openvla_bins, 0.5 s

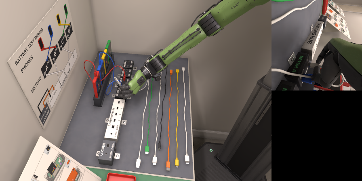R -76 6 1054, -87 25 43, -16 68 -71, 2, tips 17 34 106, 18 57 109, 7 45 63, -10 43 56. Base. Camera 824, 0 -69 -73

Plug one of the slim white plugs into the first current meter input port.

126 129 129 128 128 128 0 128 128 128 128 128 128 128 128 128 128 128 128 128 128 128
